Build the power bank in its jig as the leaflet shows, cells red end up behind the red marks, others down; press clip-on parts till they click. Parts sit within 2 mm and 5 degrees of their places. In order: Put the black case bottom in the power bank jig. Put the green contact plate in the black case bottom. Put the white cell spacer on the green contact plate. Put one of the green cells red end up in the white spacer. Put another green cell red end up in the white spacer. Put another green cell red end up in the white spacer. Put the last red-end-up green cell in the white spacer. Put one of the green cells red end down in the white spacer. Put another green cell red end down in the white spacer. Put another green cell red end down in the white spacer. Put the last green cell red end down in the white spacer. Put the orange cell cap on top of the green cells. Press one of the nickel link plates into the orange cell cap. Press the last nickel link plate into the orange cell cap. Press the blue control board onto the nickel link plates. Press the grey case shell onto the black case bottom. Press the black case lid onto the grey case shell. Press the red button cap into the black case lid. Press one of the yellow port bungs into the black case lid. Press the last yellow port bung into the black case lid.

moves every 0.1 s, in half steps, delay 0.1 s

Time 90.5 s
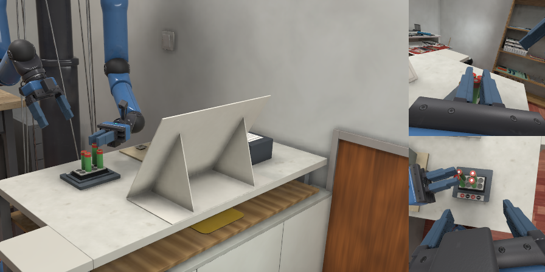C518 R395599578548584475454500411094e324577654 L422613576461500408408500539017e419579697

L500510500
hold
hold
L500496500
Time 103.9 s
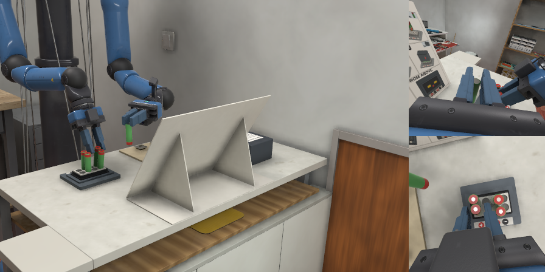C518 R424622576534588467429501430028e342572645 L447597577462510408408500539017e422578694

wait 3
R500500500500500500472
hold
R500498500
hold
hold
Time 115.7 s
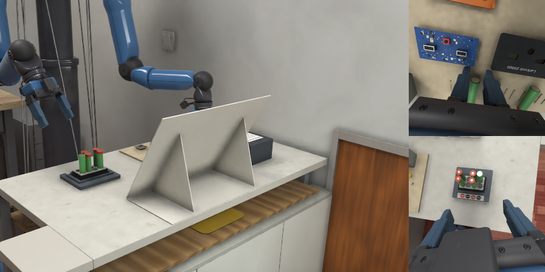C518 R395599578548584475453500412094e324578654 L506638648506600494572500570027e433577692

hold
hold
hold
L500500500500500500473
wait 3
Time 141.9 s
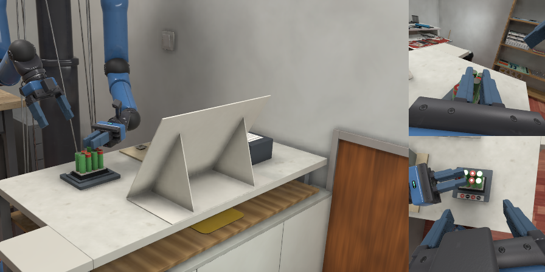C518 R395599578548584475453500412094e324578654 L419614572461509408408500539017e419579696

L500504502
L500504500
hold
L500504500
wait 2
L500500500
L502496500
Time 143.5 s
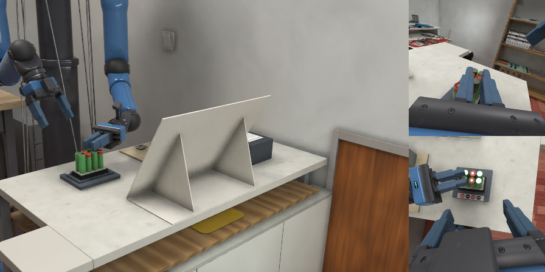C518 R395599578548584475453500412094e324578654 L419615571461509408408500539017e419578695

hold
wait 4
L500502500500500500516
hold
hold
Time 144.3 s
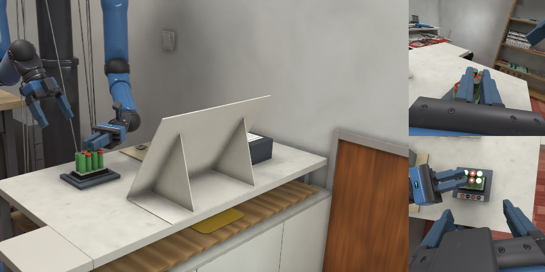C518 R395599578548584475453500412094e324578654 L419615571461508408408500539017e419578695

hold
hold
hold
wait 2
L503486506502500498531
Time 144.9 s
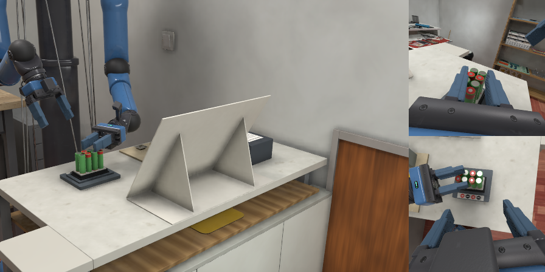C518 R395599578548584475453500412094e324578654 L419615571461508408408500539033e419578695

L510476519505502494500
L530492547511508485500
L549520579522514478500
L560534596531514473500
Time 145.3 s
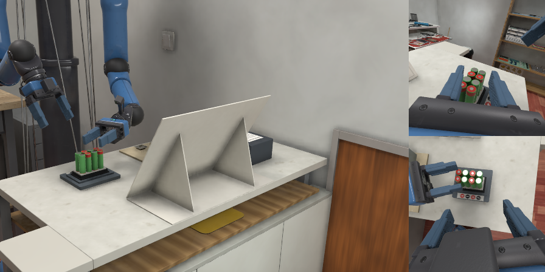C518 R395599578548584475453500412094e324578654 L424614579459518411410505543062e417579702

L563538602537514471500
L565534600539512471500
L566530598541512469500
L566528598543510468500
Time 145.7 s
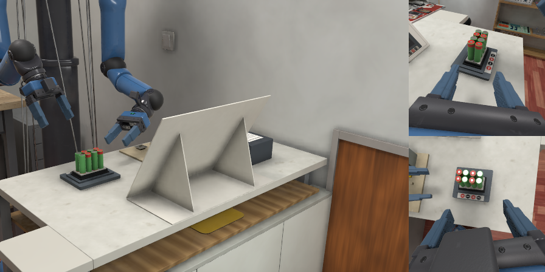C518 R395599578548584475453500412094e324578654 L438621601458550424416511554064e412578707

L565526600545508468500
L565522600545508470500
L567520600543510470500
L569516603543510468500
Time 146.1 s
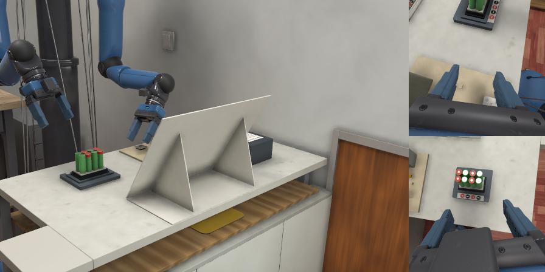C518 R395599578548584475453500412094e324578654 L453627624470580448422511562064e410578707

L569508603545508468500
L567502602545508470500
L563496600543506472500
L555496587538504477500
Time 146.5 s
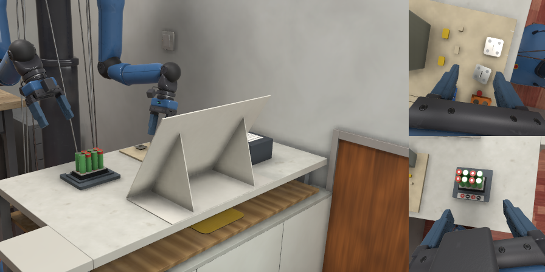C518 R395599578548584475453500412094e324578654 L468628647489597479428507569064e410578706

L542500572532504483500
L528506547521504490500
L514512525512502495500
L505510510
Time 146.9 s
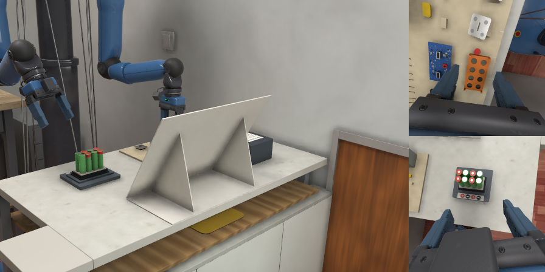C518 R395599578548584475453500412094e324578654 L476629660499600498430500571064e410578706

hold
hold
hold
hold
hold
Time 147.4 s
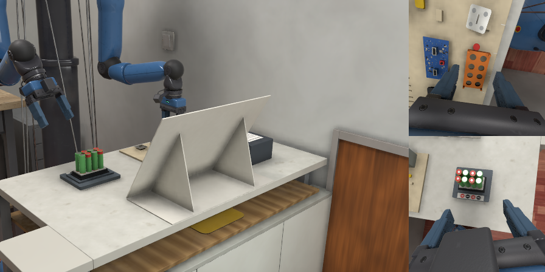C518 R395599578548584475453500412094e324578654 L476630661500600500430500572064e410578706

hold
R500502500e500490500 L500502500e498490502
Re498478504 L500502500500500498500e498478502
Re493472507 Le498468502
Re495468508 L500500500e500466500
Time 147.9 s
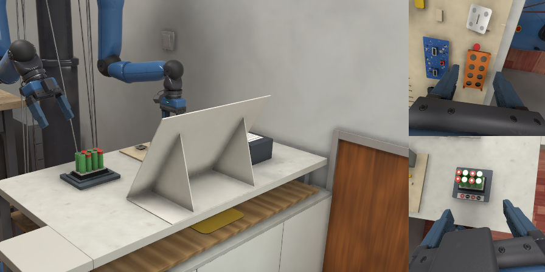C518 R395600578548584475453500412094e323574655 L476630661500600500430500572064e410574706

Re493464505 Le500464500
R498500500e495466506 Le500464500
Re495468506 Le500468500
R500498500e498474504 L500498500e502474498
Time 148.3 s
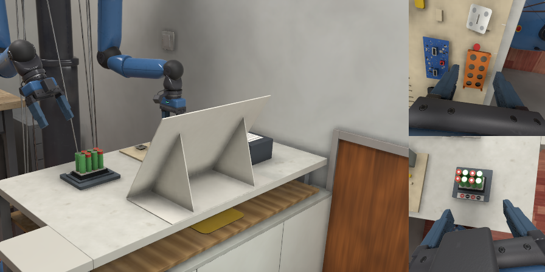C518 R395600578548584475453500412094e322566657 L476630661500600500430500572064e410566706

Re500480502 Le500480498
hold
L500498500
hold
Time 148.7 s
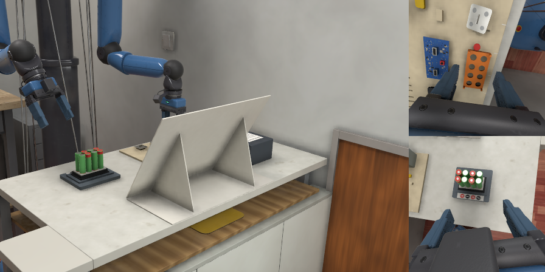C518 R395599578548584475453500412094e322564657 L476630661500600500430500572064e410564706

hold
hold
L505512507500500502492
L511526511
L509534507
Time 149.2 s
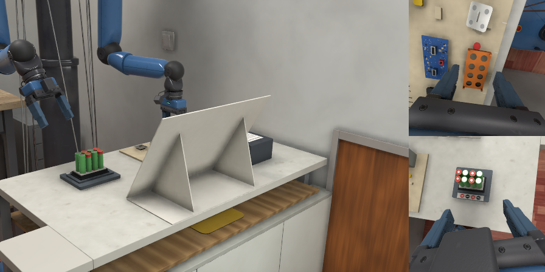C518 R395599578548584475453500412094e322564657 L477633662499600500430500572062e411564705

L502534502
L500520500
hold
hold
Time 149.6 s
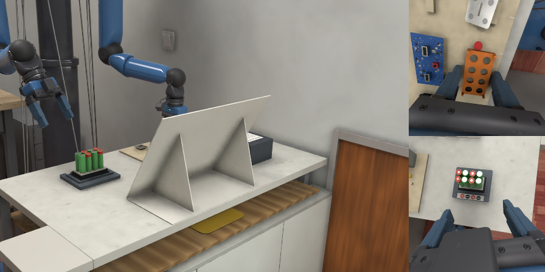C518 R395599578548584475453500412094e322564657 L478637662499600500430500572056e412564704

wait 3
L500500500500500500460
L500500500500500500460
L500500500500500500460
L500498500500500500460
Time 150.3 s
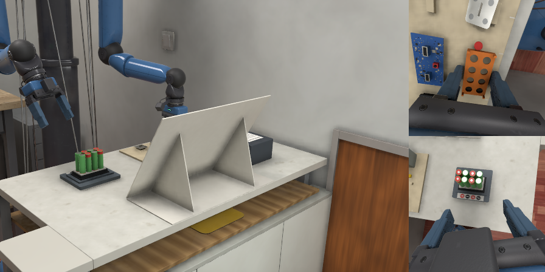C518 R395599578548584475453500412094e322564657 L478638662499600500430500572045e412564704

L500498500500500500490
L500500500500500500490
L500500500500500500490
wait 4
L498480496
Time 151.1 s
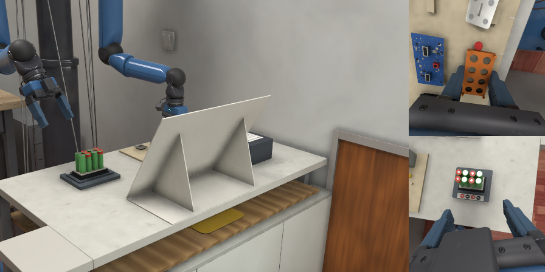C518 R395599578548584475453500412094e322564657 L478637662499600500430500572045e412564704

L493460485
L476458450
L458464412
L445472393
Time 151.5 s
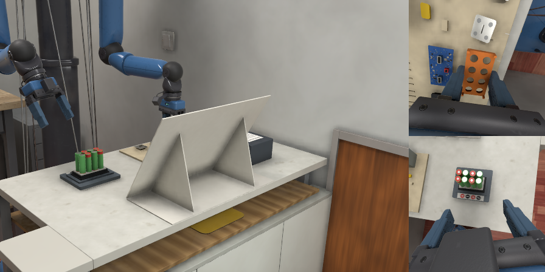C518 R395599578548584475453500412094e322564657 L473629651500600500430500572045e414564704

L438478388
L434478388498498502500
L433474392
L433470392
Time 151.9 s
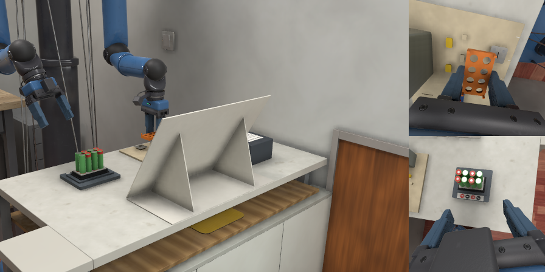C518 R395599578548584475453500412094e322564657 L459624627500600500430500571045e420564697

L433468392
L433470392
L431472390
L430474389
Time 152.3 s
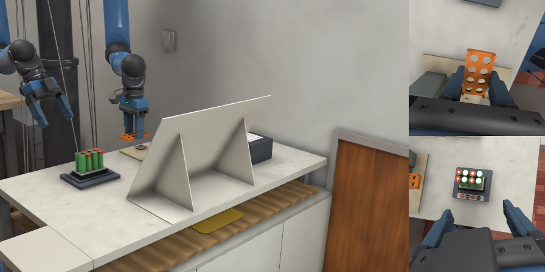C518 R395599578548584475453500412094e322564657 L444617603500600500430500571045e423562680

L429476391
L427480395
L425484399
L431492416
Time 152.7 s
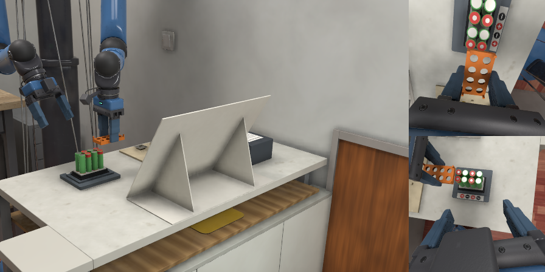C518 R395599578548584475453500412094e322564657 L427613579499600500430499571045e421554659

L444502435
L463514461
L483520482
L496518496
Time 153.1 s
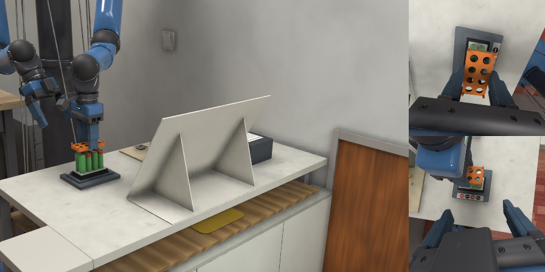C518 R395599578548584475453500412094e322564657 L418616570499600500430499571045e418548649

hold
L502502500
hold
hold
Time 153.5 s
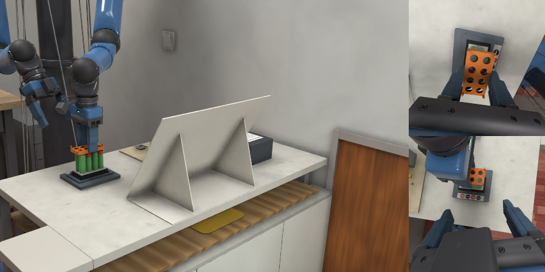C518 R395599578548584475453500412094e322564657 L419617569499600500430500571045e418548649

hold
L504500502500500498500
L508502503
L506504503
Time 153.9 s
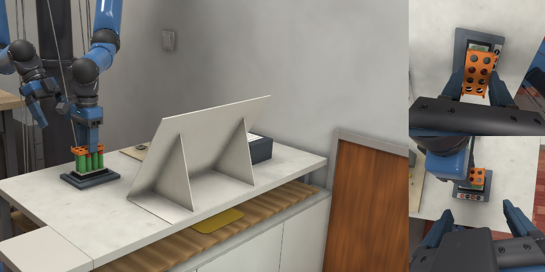C518 R395599578548584475453500412094e322564657 L419617570500600500430500571045e418548649

L502504500
L500504500
L500502500
L500504500
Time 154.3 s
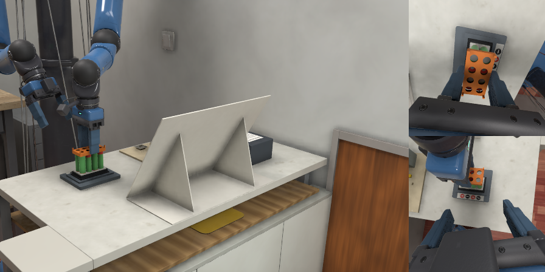C518 R395599578548584475453500412094e322564657 L420618570500600500430500571045e418548649

hold
hold
L500500500
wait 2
L500506500
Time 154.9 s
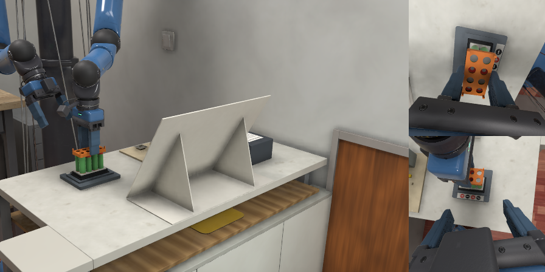C518 R395599578548584475453500412094e322564657 L420619570500600500430500571045e418548649

L500512502
L500508502
hold
L500504500
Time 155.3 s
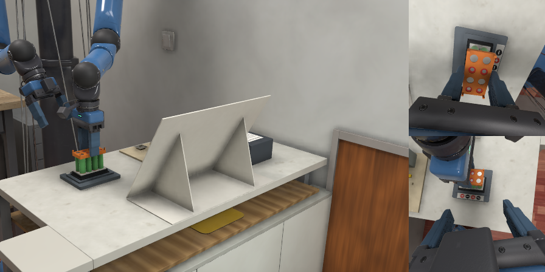C518 R395599578548584475453500412094e322564657 L420620570500600500430500571045e418548649

hold
L500504500502500500514
L500502502502500500511
hold
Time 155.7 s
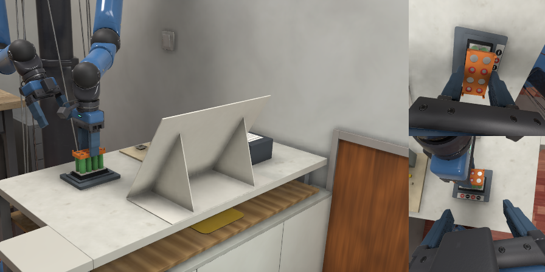C518 R395599578548584475453500412094e322564657 L420620570499600500430499571045e418548648

hold
L500500500
hold
hold
